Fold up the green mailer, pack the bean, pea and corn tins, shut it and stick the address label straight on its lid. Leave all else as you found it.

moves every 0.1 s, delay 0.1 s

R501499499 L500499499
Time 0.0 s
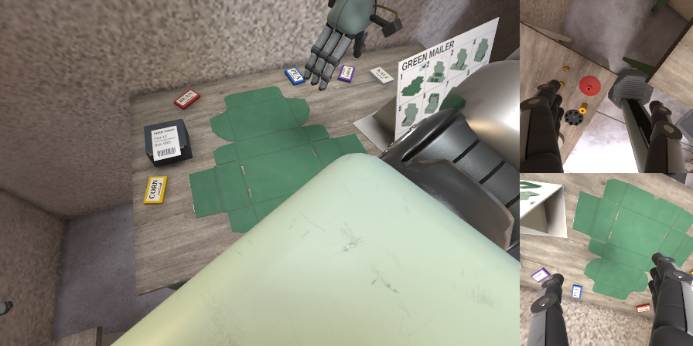C560 R544581370500600500425500434126t500425645i523574647m500574647r477574647e597495320 L388600239500600500576500565126t500576645i523426647m500426647r477426647e382501170 E459560

R500497499 L500497499
R500491499e499491501 L501491499e500492501
R501483499e500483501 L501484499e499483501
R501476499e499478500 L501477499e500478501
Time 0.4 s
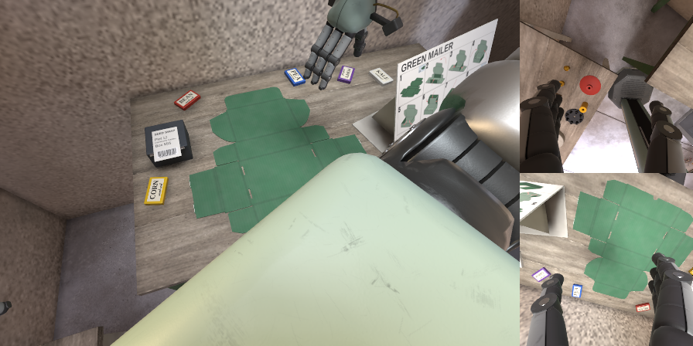C560 R544581370500600500425500434126t500425645i523574647m500574647r477574647e597496320 L388599239500600500576500565126t500576645i523426647m500426647r477426647e382502170 E459560

R501474498e498477499 L501474498e501477500
R500475498e499478500 L500476499e501478500
R500477499e499479501 L500478499e500479501
R500480499e499480501 L500480499e500480501
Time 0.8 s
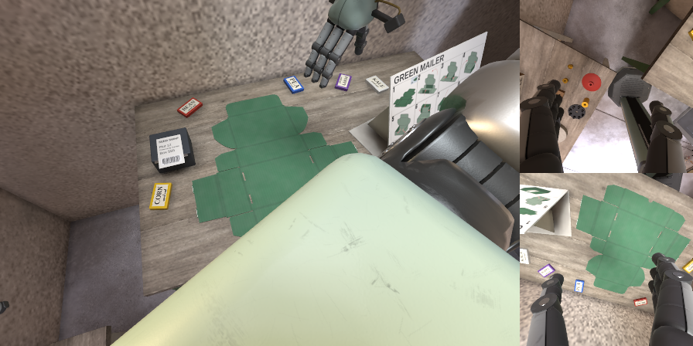C560 R544579370500600500425500434126t500425645i523574647m500574647r477574647e597495320 L388598239500600500576500565126t500576645i523426647m500426647r477426647e382501170 E459560

R500481499e499481501 L500481499e500480501
R501482499e499482501 L500482499e499481501
R501483499e500482502 L501483499e498481502
R501489499e500486503 L501489499e497485503
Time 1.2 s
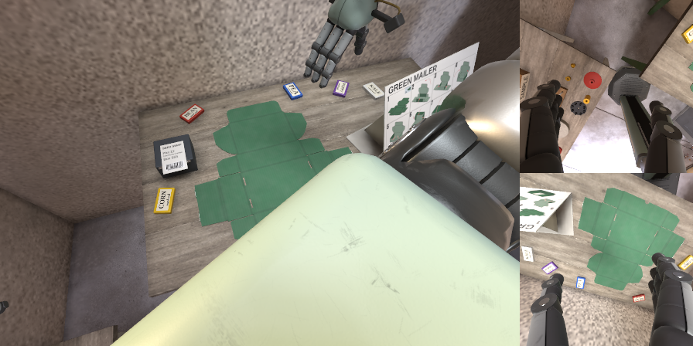C560 R544580371500600500425500434126t500425645i523574647m500574647r477574647e597495320 L388599239500600500576500565126t500576645i523426647m500426647r477426647e382500170 E459560

hold
hold
hold
hold
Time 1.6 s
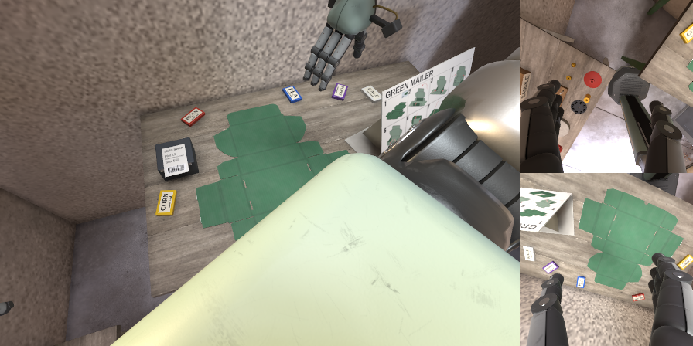C560 R544581371500600500425500434126t500425645i523574647m500574647r477574647e597495320 L388600239501600500576500565126t500576645i523426647m500426647r477426647e382501170 E459560

hold
B498499498
B490495489
B479489476
B467483464
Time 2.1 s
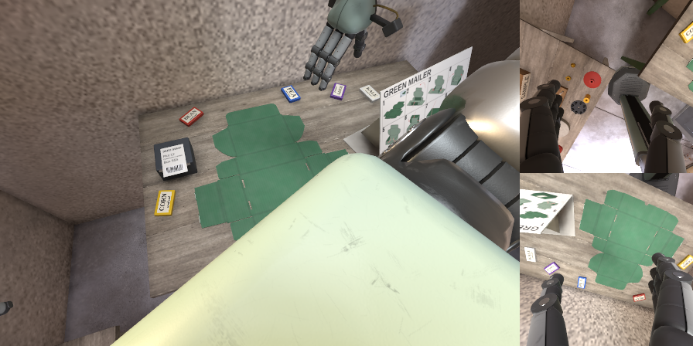C560 R544581370501600500425500434126t500425645i523574647m500574647r477574647e598495320 L388600239501600500576499565126t500576645i523426647m500426647r477426647e383501170 E459560

B458479454
B451476446
B446474441
B445474439
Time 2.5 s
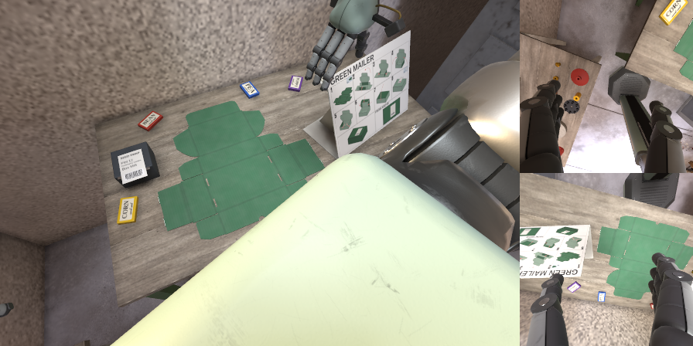C560 R545581370500600500424500434126t500425645i523574647m500574647r477574647e598495319 L388600239500600500576500565126t500576645i523426647m500426647r477426647e382501169 E459560

B446475439
B449477443
R496498498 B454478448
B465483460
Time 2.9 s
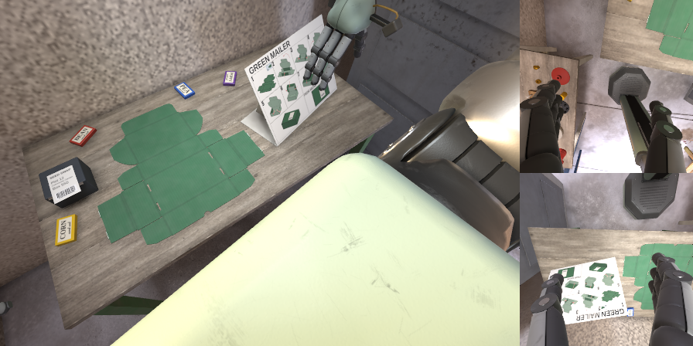C560 R544581370500600500425500434126t500425645i523574647m500574647r477574647e597495320 L388600239500600500576500565126t500576645i523426647m500426647r477426647e382501170 E459560

B473487470
B484492482
hold
hold
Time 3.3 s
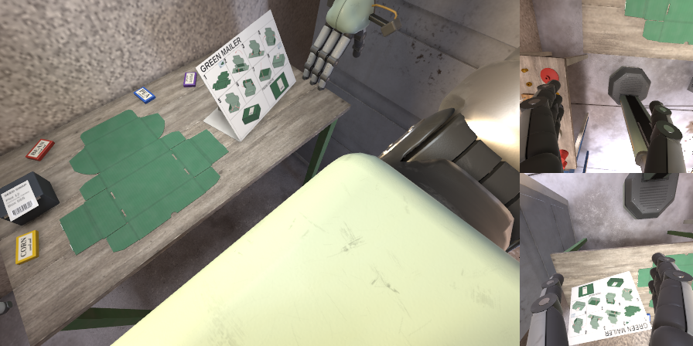C559 R543581371499600500425500434126t500425645i523574647m500574647r477574647e595495321 L387599239500600500576500565126t500576645i523426647m500426647r477426647e380501171 E459560

hold
hold
hold
hold
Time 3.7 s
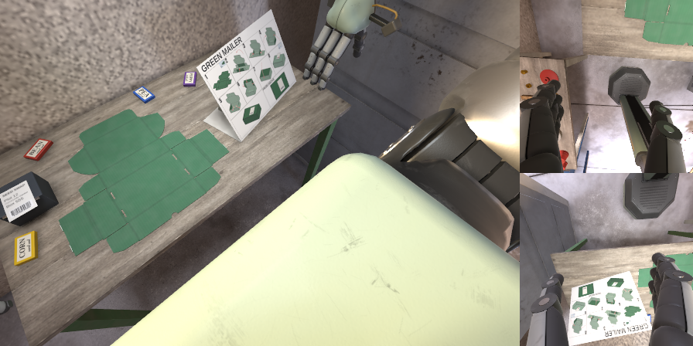C560 R544581371500600500425500434126t500425645i523574647m500574647r477574647e598495320 L388600239501600500576499565126t500576645i523426647m500426647r477426647e383501170 E459560

hold
hold
hold
hold
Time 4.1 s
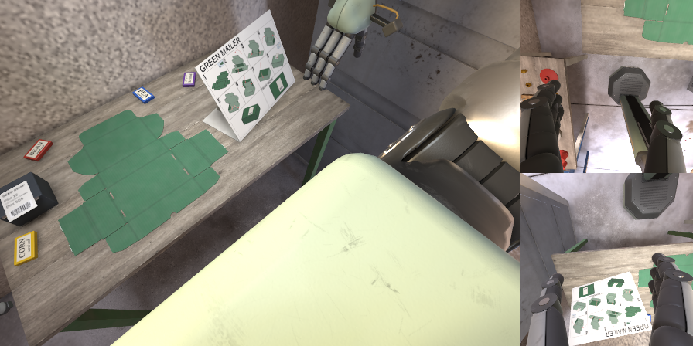C560 R544581371500600500425500434126t500425645i523574647m500574647r477574647e596495321 L388600239500600500576500565126t500576645i523426647m500426647r477426647e382501170 E459560

E505500
E526499
E558498
E588497
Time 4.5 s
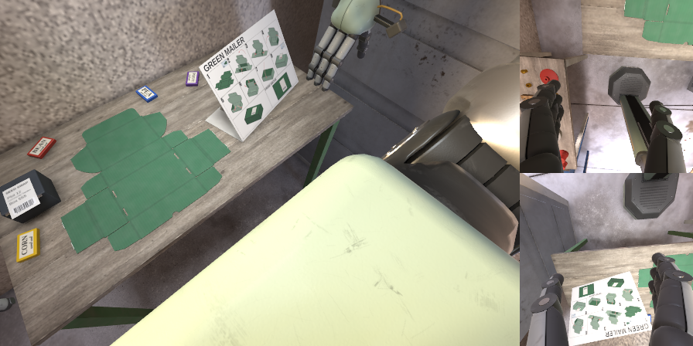C559 R552581367500600500421500439126t500425645i523574647m500574647r477574647e602495314 L388600246500600500580500560126t500576645i523426647m500426647r477426647e378501177 E463559

E605497
E604497
E583497
hold
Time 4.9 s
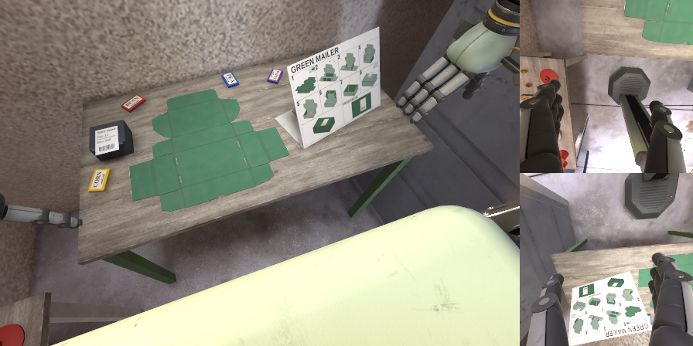C559 R598581338500600500404500473126t500425645i523574647m500574647r477574647e625495270 L401600286500600500596500526126t500576645i523426647m500426647r477426647e366501226 E484559

hold
hold
hold
hold
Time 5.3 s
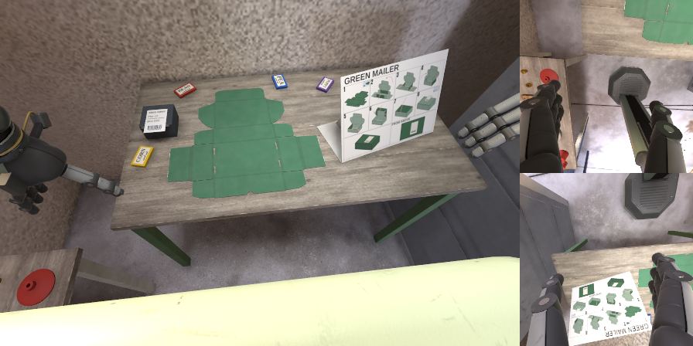C558 R615581320500600500401500489126t500425645i523574647m500574647r477574647e629495249 L411600302500600500600500510126t500576645i523426647m500426647r477426647e367501248 E494558

hold
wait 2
R500500498500501500500
R501502499501503501500
R503505500502506502500
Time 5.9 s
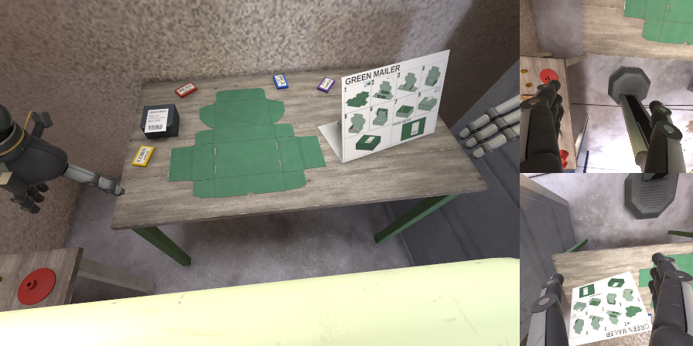C558 R615582320499600500400499492126t500425645i523574647m500574647r477574647e630496248 L412600302500600500600500510126t500576645i523426647m500426647r477426647e367501248 E494558

R504508500503508503500
R504512500503511504500
R504515502503513505500
R503518504503514506500e514527497
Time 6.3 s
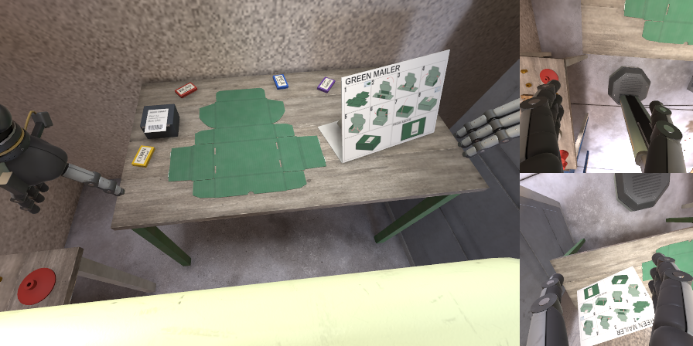C558 R617587321494600505401493508126t500425645i523574647m500574647r477574647e634503245 L412600302500600500600500510126t500576645i523426647m500426647r477426647e367501249 E494558

R499521505503516507500e516533497
R496525507502518508500e515535500
R492527511502518509500e513536504
R486529514502518509500e512541507
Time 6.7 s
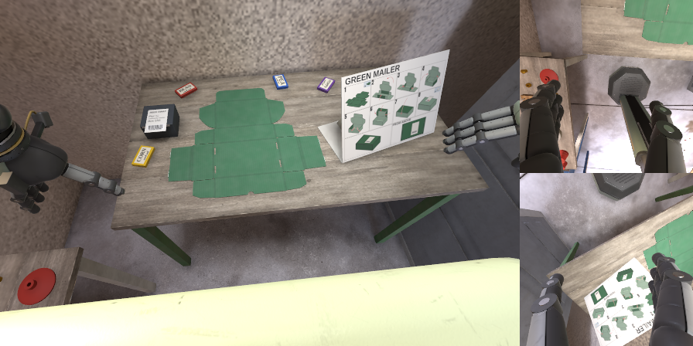C558 R616596325485598511406482530126t500425645i523574647m500574647r477574647e639514245 L412600302500600500600500510126t500576645i523426647m500426647r477426647e367501249 E494558

R480529516501518509500e510542511
R473530519500518510500e507544517
R466529523499517510500e504542523
R460526526499516509500e500539529
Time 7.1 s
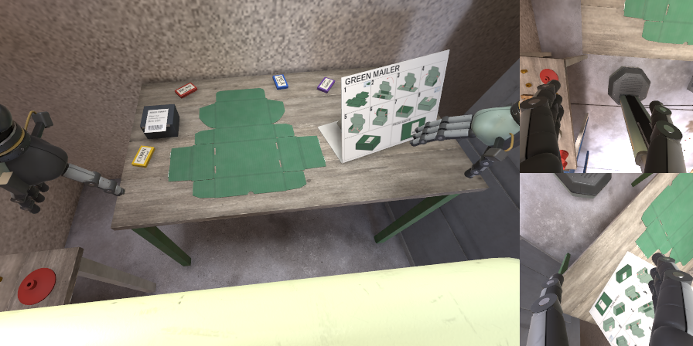C558 R606610333474595517422469554126t500425645i523574647m500574647r477574647e644532249 L412600302500600500600500510126t500576645i523426647m500426647r477426647e367501249 E494558

R456522527499515508500e496537532
R452518528499513507500e493533537
R448515528498512506500e488527542
R445509529499511504500e484519545
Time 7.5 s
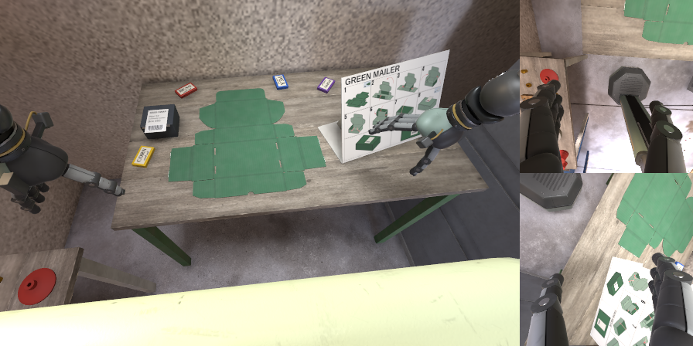C558 R586620346466592521439462570126t500425645i523574647m500574647r477574647e642550263 L412601302500600500600500510126t500576645i523426647m500426647r477426647e367501249 E494558

R445505527499511503500e481512546
R446500525500510502500e479506544
R449497524501509500500e476501544
R453495521502508499500e475495541
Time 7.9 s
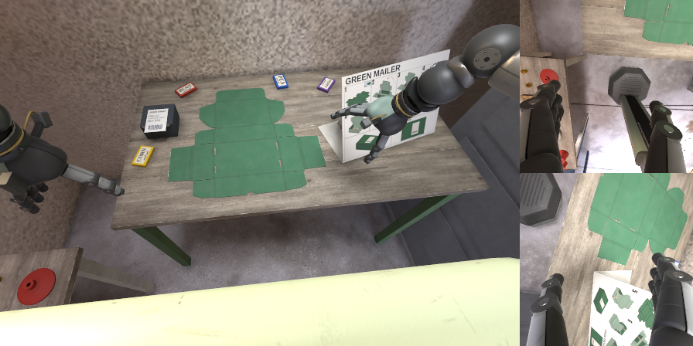C558 R562621358466591525453461579126t500425645i523574647m500574647r477574647e635555282 L412600302500600500600500510126t500576645i523426647m500426647r477426647e367501248 E494558

R458493519503507498500e475490537
R463491517503507497500e475485534
R468489516504507497500e474483531
R473488514505506497500e477483525
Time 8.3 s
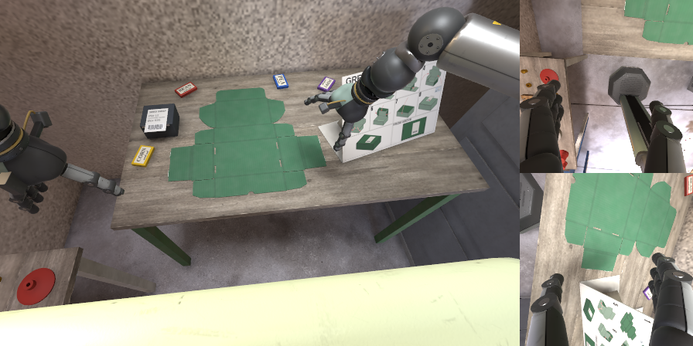C558 R543617368474591532462459583126t500425645i523574647m500574647r477574647e621548302 L412600302500600500600500510126t500576645i523426647m500426647r477426647e367501248 E494558

R477489512505506497500e478485523
R482490511505505497500e479485519
R486491509504504498500e482485515
R490491507504503498500e485487511
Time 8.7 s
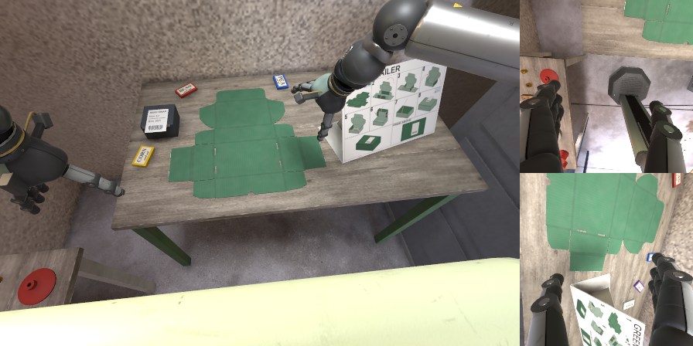C558 R535614374480590540466456583126t500425645i523574647m500574647r477574647e613542310 L412601302501600500600500510126t500576645i523426647m500426647r477426647e367501248 E494558

R493493505503503499500e490491507
R495495502502502499500e492493505
R498497501e495495503
Re497501502
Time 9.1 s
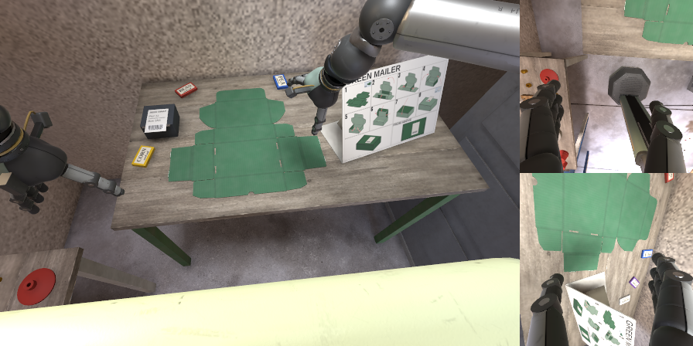C558 R532611376483589543468454583126t500425645i523574647m500574647r477574647e609537312 L412600301501600500600500510126t500576645i523426647m500426647r477426647e367501248 E494558

hold
hold
hold
hold
R501498497
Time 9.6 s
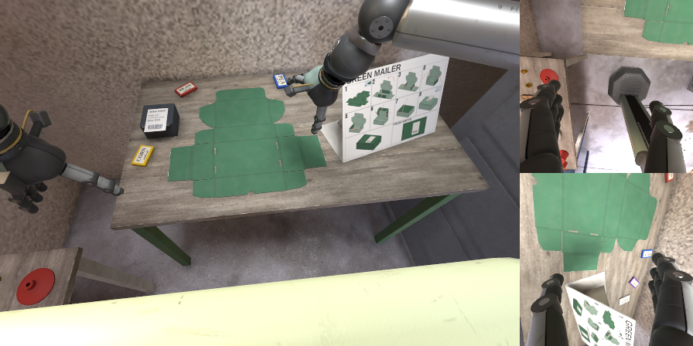C558 R532611376483589543468454583126t500425645i523574647m500574647r477574647e609538312 L412599302500600500600500510126t500576645i523426647m500426647r477426647e367501248 E494558

hold
hold
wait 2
L500499499500499500500
L498499500501496500500
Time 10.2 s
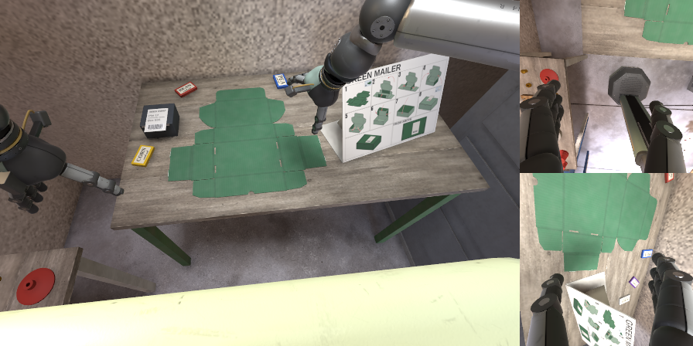C558 R532611376483589543468454583126t500425645i523574647m500574647r477574647e609537312 L412599302501600500600500510126t500576645i523426647m500426647r477426647e367501248 E494558

L496499502502493499500
L494499503502489498500e497501496
L492498504503486498500e497501494
R501500499 L491499505503484498500e495505492
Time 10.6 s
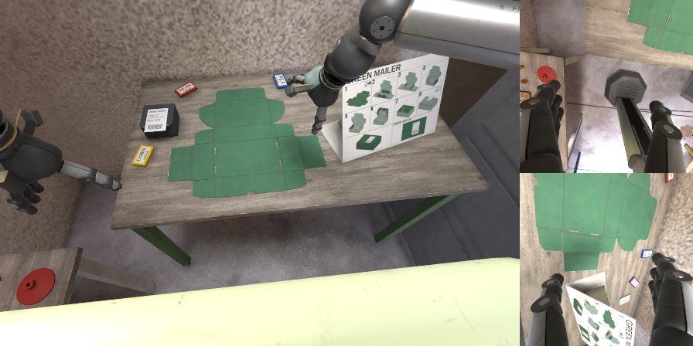C558 R532611375483589543468454583126t500425645i523574647m500574647r477574647e609538312 L410600303502600502598498520126t500576645i523426647m500426647r477426647e366502246 E494558

L489499505503480497500e494508490
L488499506504477497500e494509489
L487500507504475496500e493511488
L485501508504472494500e492514486
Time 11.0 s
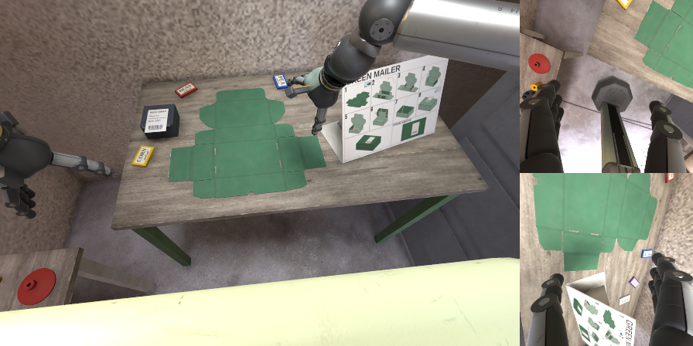C558 R532612376483589543468454583126t500425645i523574647m500574647r477574647e609538312 L405600306505599509585491552126t500576645i523426647m500426647r477426647e362508239 E494558

L484501509504469493500e492515486
L484503508504468493500e492517486
L485505508503467491500e492521487
L486506510502465489500e492523489
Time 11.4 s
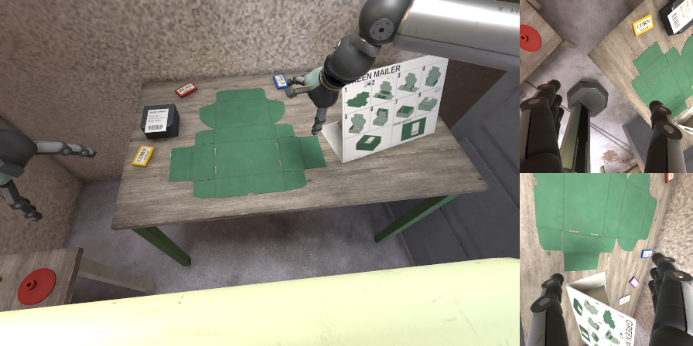C558 R532612376483589543468454583126t500425645i523574647m500574647r477574647e609538312 L398602311511598518550479584126t500576645i523426647m500426647r477426647e358517232 E494558

L487508510502464489500e494522492
L488511511501462488500e493526493
L491513512500462486500
L494515513499462484500e494532497
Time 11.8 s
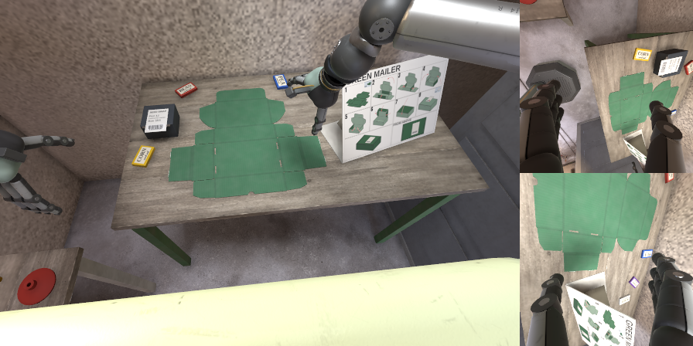C558 R532612376483589543468454583126t500425645i523574647m500574647r477574647e609538312 L393605316516595526501474596126t500576645i523426647m500426647r477426647e356526229 E494558

L497516514498462483500e496532501
L500517515497463483500e496535504
L504519516496464483500
L510520519495464482500e499538513
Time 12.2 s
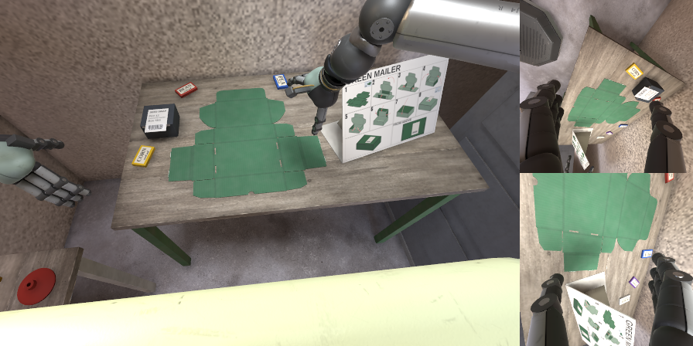C558 R532611376483589543468454583126t500425645i523574647m500574647r477574647e610538312 L391612323523591533443485581126t500576645i523426647m500426647r477426647e354539228 E494558

L513520520494466482500e501537518
L517519522493467482500e503533522
L521518524492468483500e504529525
L524516525491470484500e506526529
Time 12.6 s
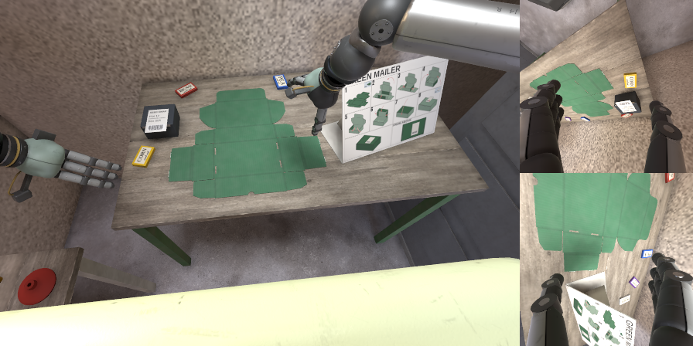C558 R533612376483589543468454583126t500425645i523574647m500574647r477574647e610538312 L397622333529588538409513540126t500576645i523426647m500426647r477426647e355554235 E494558

L526515525491471485500e508524531
L528514525491472486500e510519534
L528512525491474487500e511515534
L529509525491475488500e512511536
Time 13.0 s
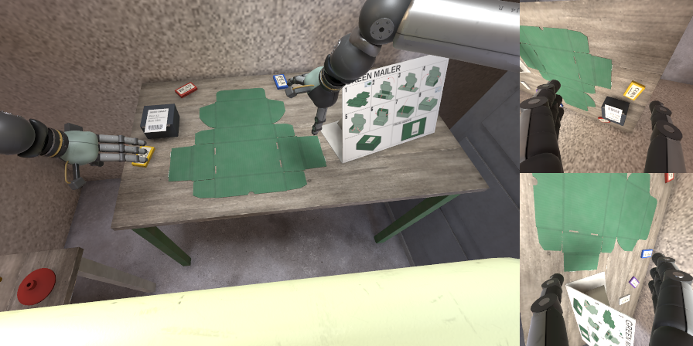C558 R532612376483589543468454583126t500425645i523574647m500574647r477574647e610538312 L408629345532586539407537494126t500576645i523426647m500426647r477426647e358563248 E494558

L529507524491476490500e513507536
L528505524492476492500e514503536
L526503523492477493500e515500535
L524501521493479494500e515497533
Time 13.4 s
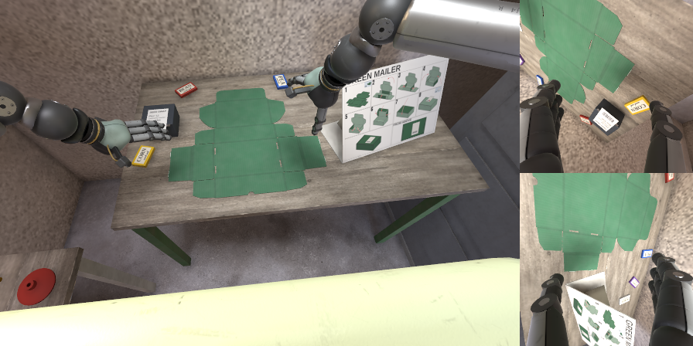C558 R532612375483589543468454583126t500425645i523574647m500574647r477574647e609538312 L422633358531587538426547452126t500576645i523426647m500426647r477426647e365566267 E494558

L523500521495480495500e516494533
L520499520496481497500e516493530
L517497518496482498500e516492528
L514495517497483498500e516490526
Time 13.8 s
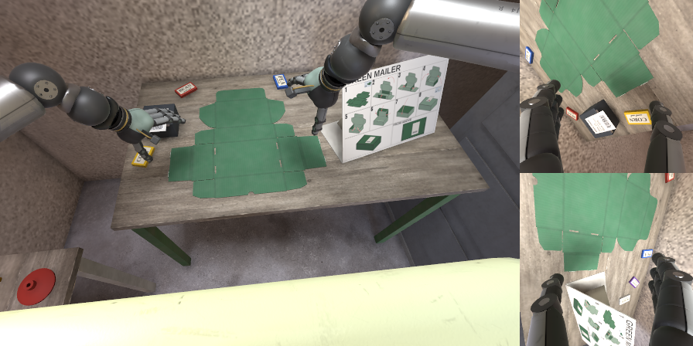C558 R532612375483589543468454583126t500425645i523574647m500574647r477574647e609538312 L432633367525589539448546428126t500576645i523426647m500426647r477426647e371563280 E494558

L511495516499484498500e514488522
L510494515500485499500e514487521
L508494513500486500500e515489520
L507493513500488500500e513488517
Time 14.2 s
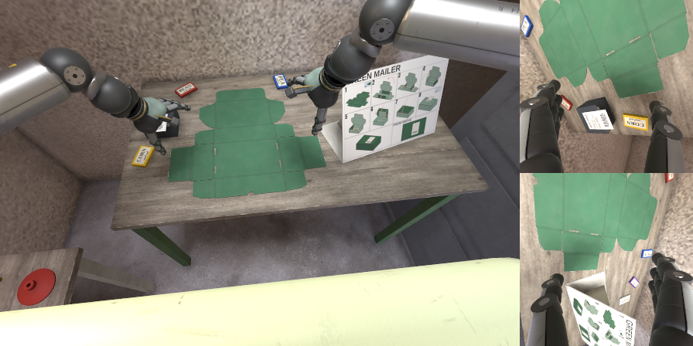C558 R532612375483589543468454583126t500425645i523574647m500574647r477574647e609538312 L436632374518589542466545418126t500576645i523426647m500426647r477426647e375559286 E494558

L505493511501489500500e512488515
L503493509501490500500e509491511
L502494508501492500500e509493510
L501495506501494500500e506494507
